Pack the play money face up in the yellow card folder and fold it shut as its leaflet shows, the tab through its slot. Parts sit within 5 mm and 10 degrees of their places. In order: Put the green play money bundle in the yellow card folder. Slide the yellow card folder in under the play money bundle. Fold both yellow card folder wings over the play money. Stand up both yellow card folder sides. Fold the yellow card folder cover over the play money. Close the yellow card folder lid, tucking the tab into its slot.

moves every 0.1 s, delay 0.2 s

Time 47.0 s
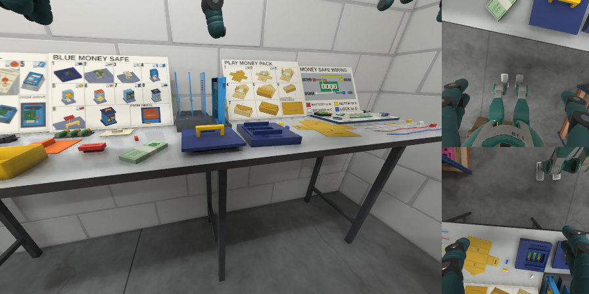C524 R574476321500600499406500465126t500425646i512574647m488574647e626442273 L479487294500600500594500535126t500575645i512426647m488426647e410444273

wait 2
R499501501
R498502503501501501500
R497503504502501501500
R496503506503502502500
R494504508504502502500
R492505509505503503500
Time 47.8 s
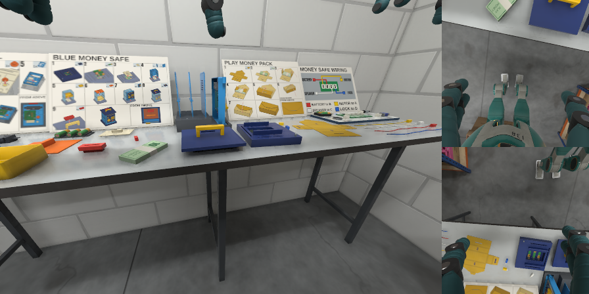C524 R573476322500600501406500466126t500425646i512574647m488574647e626442274 L479487294500600500594500535126t500575645i512426647m488426647e410444273

R490506511505503504500
R490507513506503504500
R489508514507503505500e500505503
R487507515507504506500
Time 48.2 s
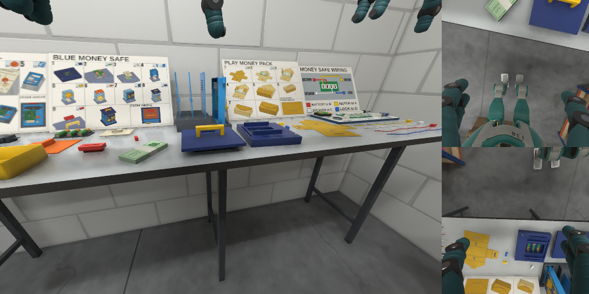C524 R570478326495600507405498470126t500425646i512574647m488574647e626442274 L479487294500600500594500535126t500575645i512426647m488426647e410444273

R485506516508504506500
R484508517509504506500
R483507518509503508500
R482506519509503509500e501505502
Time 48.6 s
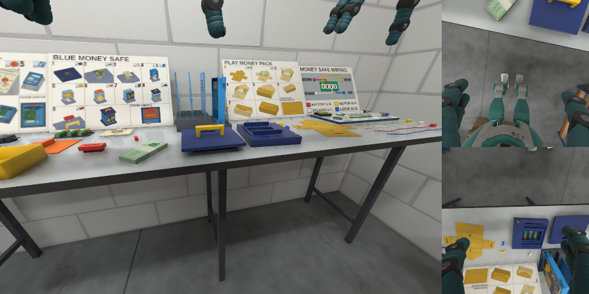C524 R564482333489598518403494475126t500425646i512574647m488574647e626443275 L479487294500600500594500535126t500575645i512426647m488426647e410444273

R481506519510503509500e500506503
R478504519511503510500e500505503
R477503519511502511500e500504503
R476501518510501512500e501504502
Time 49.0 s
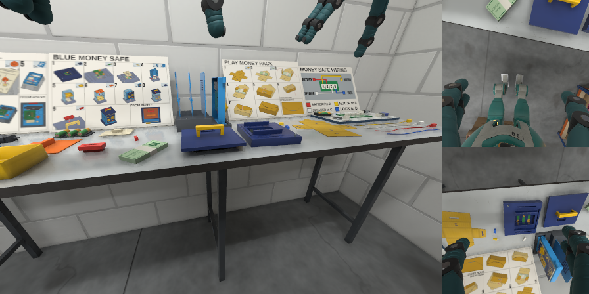C524 R556484341479592532404486478126t500425646i512574647m488574647e625444276 L479487294500600500594500535126t500575645i512426647m488426647e410444273

R475501516510501513500e500503502
R473500514510500514500e500503502
R472497512510499515500e500504503
R471495509510498515500e500505503
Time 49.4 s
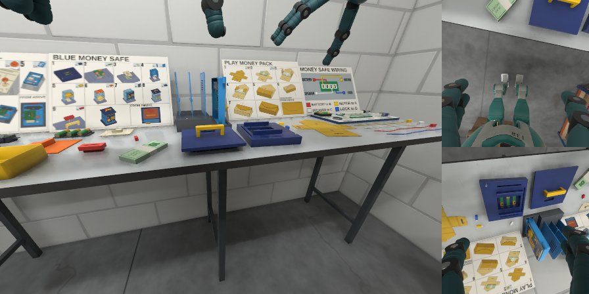C524 R546485350465582546406473477126t500425646i512574647m488574647e625446277 L479487294500600500594500535126t500575645i512426647m488426647e410444273

R471493507510497516500e500504503
R471492504509495516500e500504503
R472487503510494517500e500504503
R474486502510494517500e500506503
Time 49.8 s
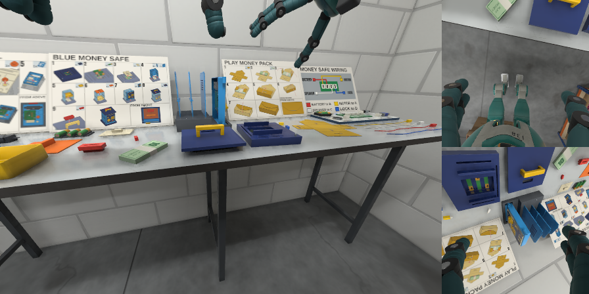C524 R533483354448565556415457470126t500425646i512574647m488574647e625447279 L479487294500600500594500535126t500575645i512426647m488426647e410444273

R477481501511493517500e500507503
R480480501513492515500e501508503
R482476500515490514500e501509504
R484477497515489513500e500510505
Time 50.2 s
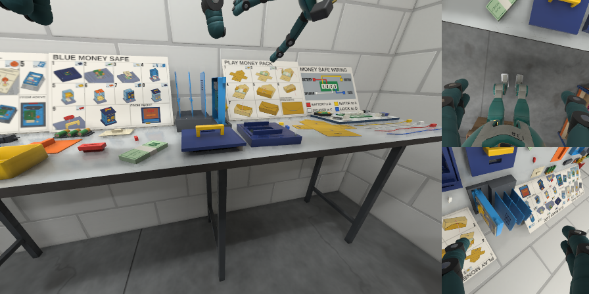C524 R521476356430541558430444455126t500425646i512574647m488574647e624449280 L479487294500600499594501535126t500575645i512426647m488426647e410444273

R484477494516487511500
R484482489516485508500
R484487483516483506500e498512508
R483493478515481504500e497513510
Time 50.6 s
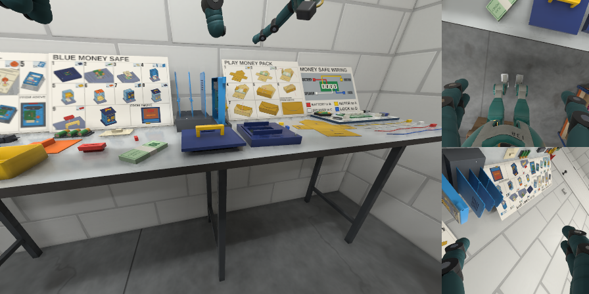C524 R513466354416514552450446433126t500425646i512574647m488574647e624452282 L479487294500600500594500535126t500575645i512426647m488426647e410444273

R482499472513479501500e495511511
R482503467513478498500e494508511
R484508464512477495500e493504511
R486510462511477493500
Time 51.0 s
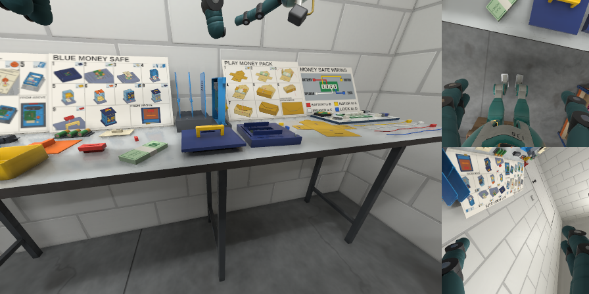C524 R505461345404499528475460412126t500425646i512574647m488574647e623457286 L479487294500600500594500535126t500575645i512426647m488426647e410444273

R489514462510477490500
R493515462510478488500
R498517465510479487500
R502520469510480485500e490494510
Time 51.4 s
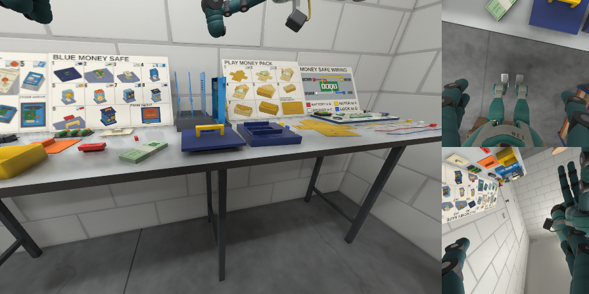C524 R499466328400507494504476403126t500425646i512574647m488574647e620458291 L479487294500600500594500535126t500575645i512426647m488426647e410444273

R505522474510482483500e491493509
R509523479510484482500e491491508
R513525484510486481500e492492507
R515524490510488480500e492492507
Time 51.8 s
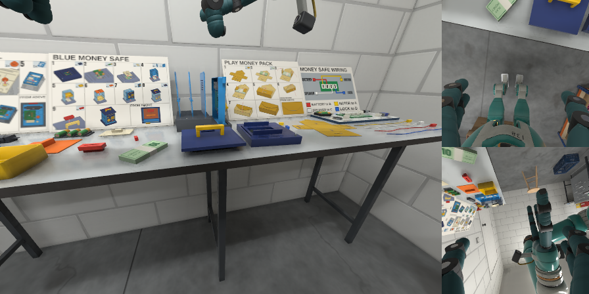C524 R499474314410531469528487405126t500425646i512574647m488574647e617455295 L479487294500600500594500535126t500575645i512426647m488426647e410444273

R517524496510490480500e491491507
R519521501510492480500e493490505
R521518505510494480500e494491504
R522516508511496480500e493491504
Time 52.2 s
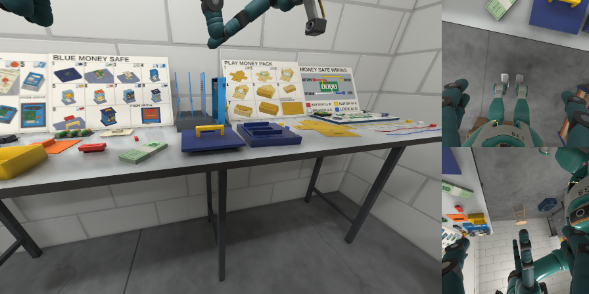C524 R506486308430559460542490410126t500425646i512574647m488574647e613452297 L479487294500600500594501535126t500575645i512426647m488426647e410444273

R522513511511497480500e493490504
R522511513511499481500e493492504
R521508514510500483500e494492503
R521505515510501484500e495492502
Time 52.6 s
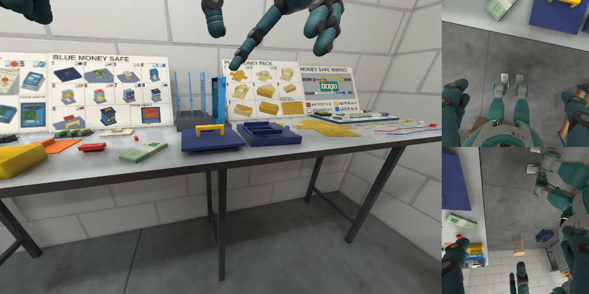C524 R516493312454582467546490412126t500425646i512574647m488574647e611448299 L479487294500600500594500535126t500575645i512426647m488426647e410444273

R520502516510501485500e496491501
R518501515509502486500e497493501
R517499514509503488500e497493500
R516498513508503489500e497493500
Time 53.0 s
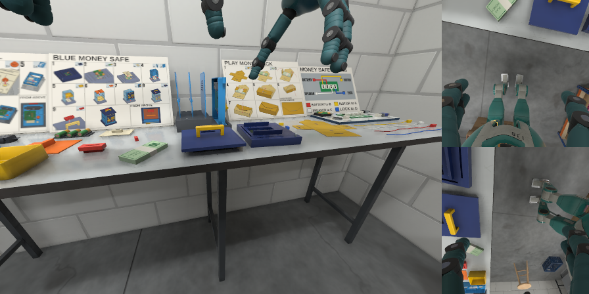C524 R526497318475595480543492410126t500425646i512574647m488574647e609444300 L479487294500600500594500535126t500575645i512426647m488426647e410444273

R514497512507502490500e497492500
R512497511506502492500
R510496509506502493500
R508497507505502495500
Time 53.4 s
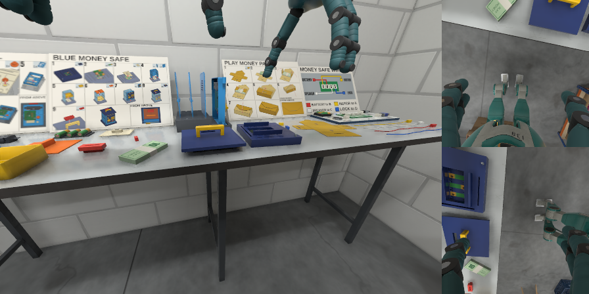C524 R533496324491599492538496408126t500425646i512574647m488574647e607441300 L479487294500600500594500535126t500575645i512426647m488426647e410444273

R506498505504502496500
R504498503502501497500
R502499502
hold
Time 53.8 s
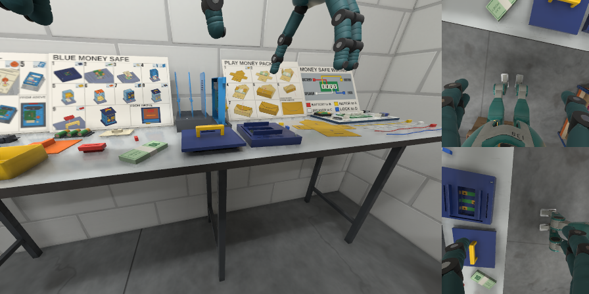C524 R537494328499600499535500406126t500425646i512574647m488574647e607440300 L479487294500600500594500535126t500575645i512426647m488426647e410444273

R500500500
hold
hold
L493505511500505500500t500494500i500506500m500506500e497502499
L485511524500512500500t500488500i500512500m500512500e493499496
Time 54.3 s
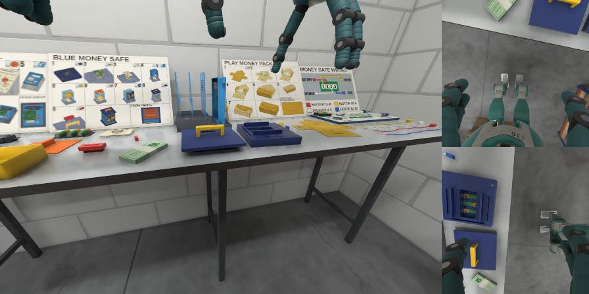C524 R538494328500600500535500406126t500425646i512574647m488574647e607440300 L479487294500600500594500535126t500575645i512426647m488426647e410444273

L476518537500518500500t500488500i500512500m500512500e491507497
L471520545501521500500t500490500i500511500m500511500e493514500
L469524548501523500500t500493500i500511500m500511500
L469523548501524500500t500495500i500511500m500511500
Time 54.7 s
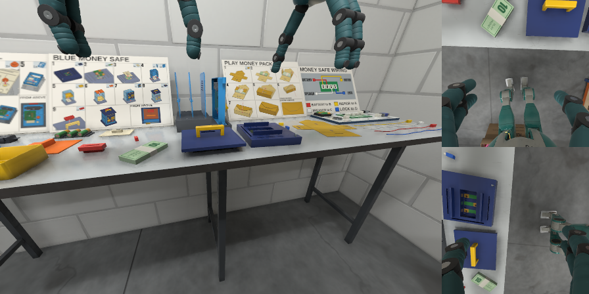C524 R538494328500600500535500406126t500425646i512574647m488574647e607440300 L472493306500600499599500516108t500563646i512438647m488438647e407445272

L470528547501523500500t500495500i500511500m500511500
L473533544501522500500t500494500i500511500m500511500
L477542537501518500500t500492500i500504500m500504500
L481548530501515500500t500492500i500504500m500504500
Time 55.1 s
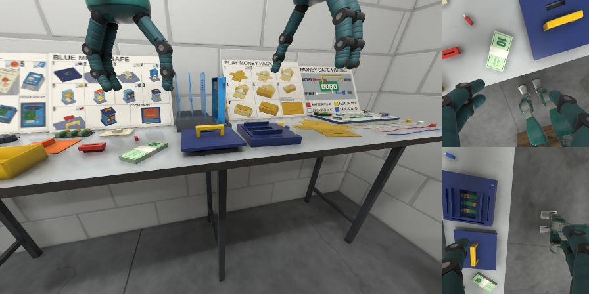C524 R538494328500600500535500406126t500425646i512574647m488574647e607440300 L459504326500600499598500482089t500556646i512451647m488451647e407454274

L486544522501511501500t500491500i500504500m500504500
L491533516501507500500t500501500i500502500m500502500
L496518508501504500500t500491499i500510499m500510499
Lt500498500i500501500m500501500
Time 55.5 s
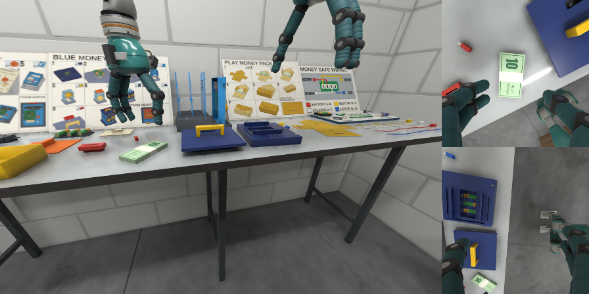C524 R538494328500600500535500406126t500425646i512574647m488574647e607440300 L452522338500600499593500463074t500547646i512456647m488456647e410464276

Lt500496500
Li500497500m500497500
L500501500t500499500
L499507500
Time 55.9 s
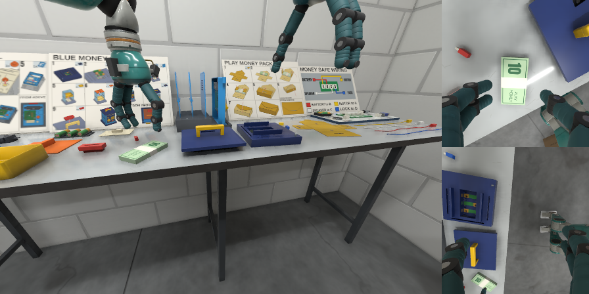C524 R538494328500600500535500406126t500425646i512574647m488574647e607440300 L451525339500600500592500460068t500544646i512459647m488459647e411466277

L498516498
L498525497
L498529497
L499526498
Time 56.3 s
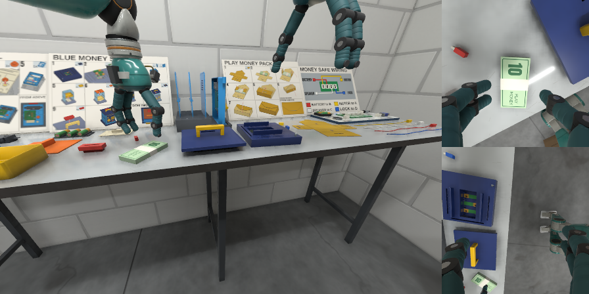C524 R538494328500600500535500406126t500425646i512574647m488574647e607440300 L451530339500600500592500461068t500543646i512458647m488458647e410468276

L499521499
L500513500
L500508500
L500503500
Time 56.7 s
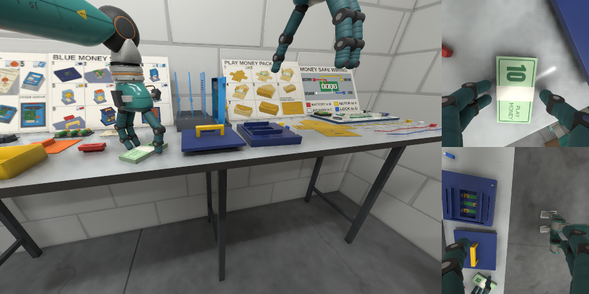C524 R538494328500600500535500406126t500425646i512574647m488574647e607440300 L450540338500600500592500461068t500543646i512458647m488458647e410473276

hold
hold
Lt500492499i500509500m500509500
Lt500499499i500501500m500501500
Lt500494499i500505500m500505500
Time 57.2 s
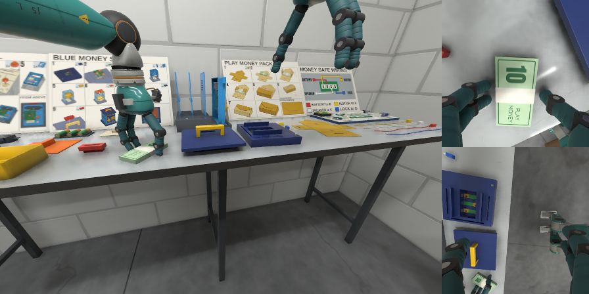C524 R538494328500600500535500406126t500425646i512574647m488574647e607440300 L450541338500600500592500461068t500543646i512458646m488458646e410474276

L500503499t500490499i500508500m500509500
Lt500488498i500510499m500510499
Lt500490499i500510499m500511499
Lt500491499i500510499m500510499
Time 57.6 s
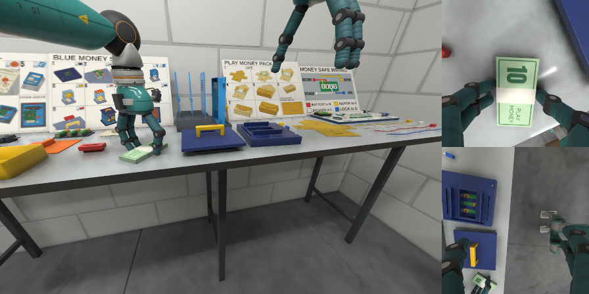C524 R538494328500600500535500406126t500425646i512574647m488574647e607440300 L450541338499600500592501461054t500534645i512463646m488463646e410474276

Li500510499
L500500500500500500500i500510499m500510499
Lt500491498
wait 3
R493503502501500500500t500502500i500499500m500499500 L500492500
R486506505502500501500t500510500i500490500m500490500 L500483500
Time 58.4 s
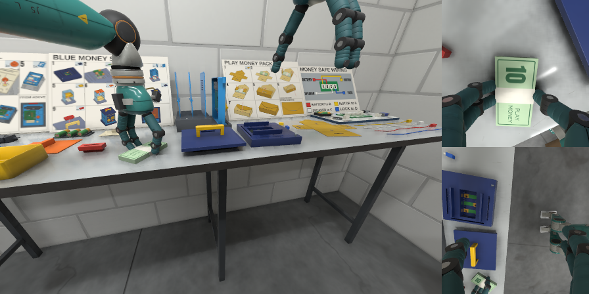C524 R538494328500600500535500406126t500425646i512574647m488574647e607440300 L450541338499600500592501461049t500533645i512466646m488466646e410474276

R478509508502500501500t500512500i500488500m500488500 L500473500
R473510510503500501500t500511500i500489500m500489500 L500467499
R471511510504500501500t500508499i500490499m500490499 L500463500
R472511510504501502500t500506500i500489500m500489500 L500465500
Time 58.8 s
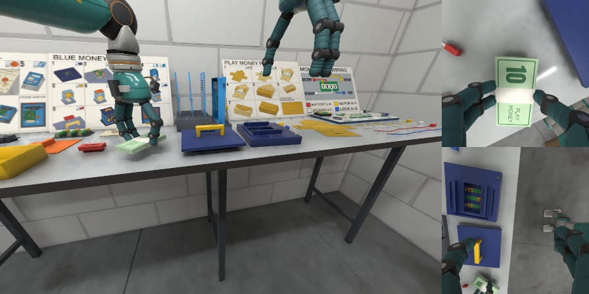C524 R531497331499600502535502407111t500435646i512563647m488563647e603441304 L450532338499600500592501461049t500533645i512467646m488467646e409471276

R477510508503501502500t500505500i500489500m500489500 L501471500
R483507506503500501500t500506500i500488500m500488500 L500478500
R490504503t500507500i500489500m500489500 L500489499499500499500
R496501501t500508500i500489500m500489500 L500496500
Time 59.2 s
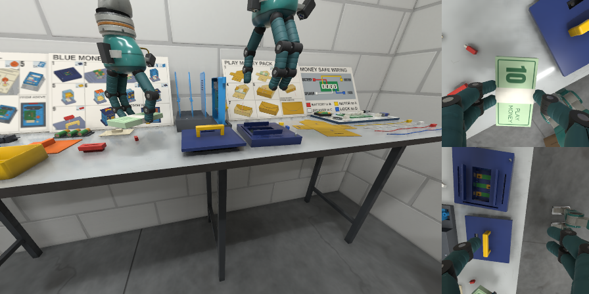C524 R520501335497600507534508406091t500443646i512551647m488551647e594442310 L450519338499600501592501461049t500533645i512467646m488467646e409463276

Rt500508500i500495500m500495500
Rt500509500i500495500m500495500
Rt500509500
Rt500498500i500499500m500499500
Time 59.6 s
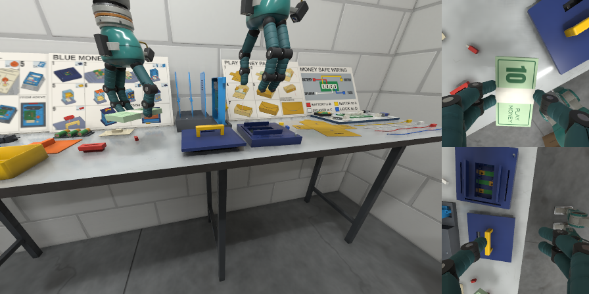C524 R518502336497600508535509407072t500452646i512541647m488541647e592443312 L450517338500600500592500461049t500533645i512467646m488467646e409462276

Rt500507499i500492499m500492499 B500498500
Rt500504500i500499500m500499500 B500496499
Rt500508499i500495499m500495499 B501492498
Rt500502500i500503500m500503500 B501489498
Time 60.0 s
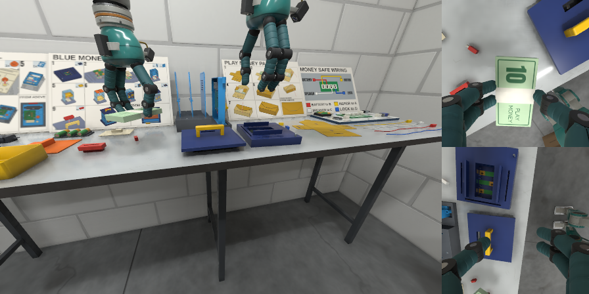C524 R519502336497600509535509407061t500458646i512536646m488536646e592443312 L450517338500600500592500461049t500533645i512467646m488467646e409462276

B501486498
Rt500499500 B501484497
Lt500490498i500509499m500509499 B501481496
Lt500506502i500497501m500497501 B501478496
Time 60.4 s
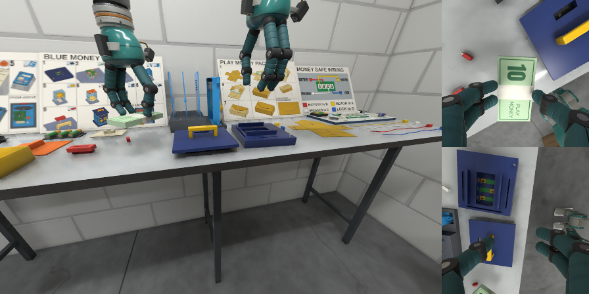C524 R521501335497600508537509407058t500462645i512537646m488537646e595442312 L453517336500600500593500463040t500528644i512471646m488471645e412461272

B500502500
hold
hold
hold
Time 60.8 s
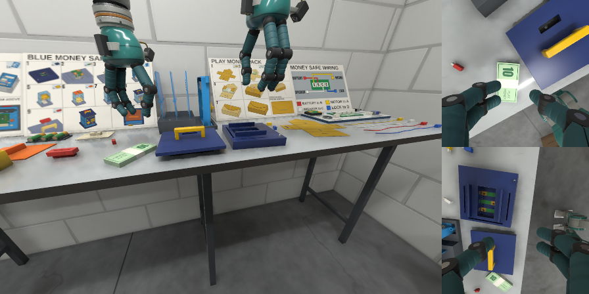C524 R518502337496600508538509408060t500461645i512538646m488538646e591442315 L449516337499600499593501463042t500530645i512471646m488471646e409461274

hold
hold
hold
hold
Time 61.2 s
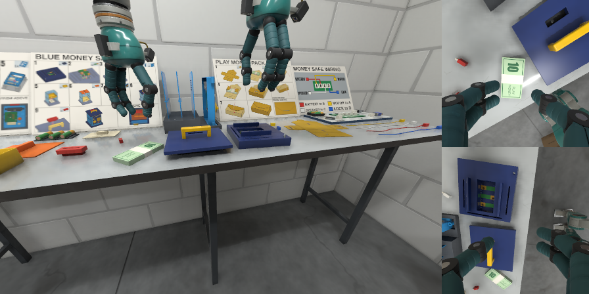C525 R523499331497600508537509407060t500461645i512538646m488538646e596439309 L455513332500600500593500462044t500531645i512470646m488470646e413458269

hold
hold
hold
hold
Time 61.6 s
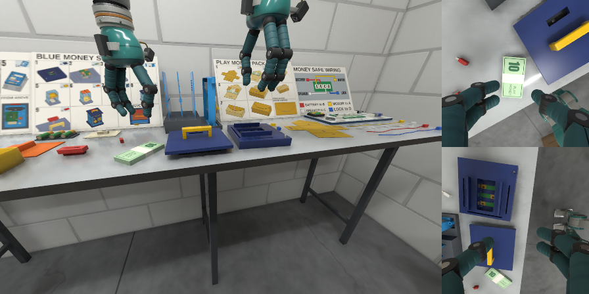C524 R522498331497600508537509407060t500461645i512538646m488538646e597439309 L454513332500600500593500463044t500531645i512470646m488470646e414458269

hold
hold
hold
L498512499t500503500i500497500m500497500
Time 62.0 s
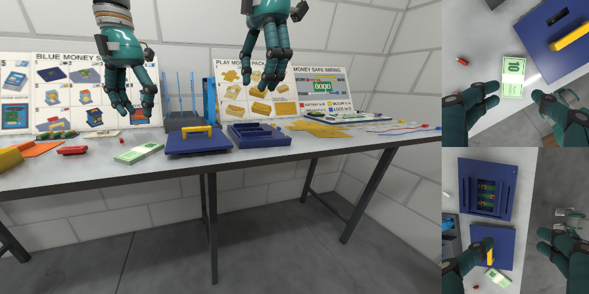C524 R522498331497600508537509407060t500461645i512538646m488538646e597439309 L454513332500600500593500463044t500531645i512470646m488470646e414458269

L497525498500501500500t500511500i500488500m500488500
L495539497500502500500t500511500
L495545496
L497541497500501500500i500496500m500496500
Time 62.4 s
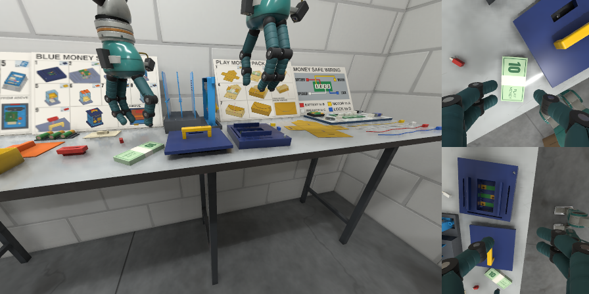C524 R522498331497600508537509407060t500461645i512538646m488538646e597439309 L453520331500600500592500462056t500537645i512464646m488464646e413461269

L499531499
L500519500
L500510500
hold
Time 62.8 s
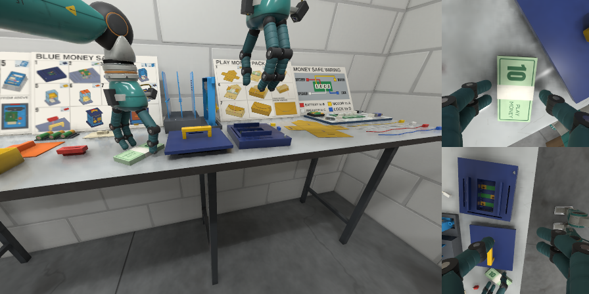C524 R522498331497600508537509407060t500461645i512538646m488538646e597439309 L452536330500600499592500460067t500542645i512458646m488458646e412470268

hold
Lt500496500i500504500m500504500
Lt500493500i500507500m500507500
Lt500496500i500503500m500503500
Lt500492499i500507500m500507500
